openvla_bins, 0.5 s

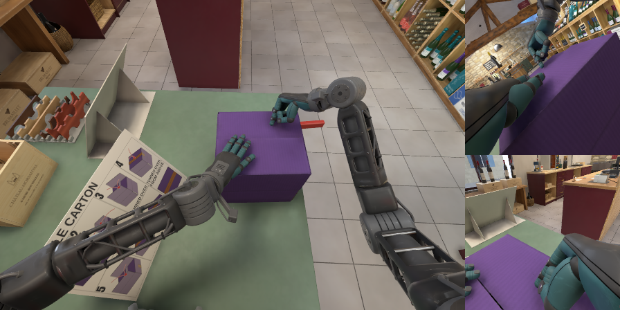R 130 -105 664, -50 66 56, -39 -75 53, 0, tips 21 44 80, 18 46 124, 6 43 74, -10 40 67. L 4 52 627, 14 23 96, -39 91 -16, 31, tips 56 -104 75, 27 -143 96, 4 -156 99, -18 -146 97. Base. Head -25 58. Camera 755, 0 -53 -85

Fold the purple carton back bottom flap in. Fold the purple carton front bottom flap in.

128 128 128 128 128 128 0 128 128 128 128 129 128 128 128 128 128 128 128 120 112 154 134 130 128 77 128 128 128 128 128 129 128 129 128 129 127 127 128 128 128 128 128
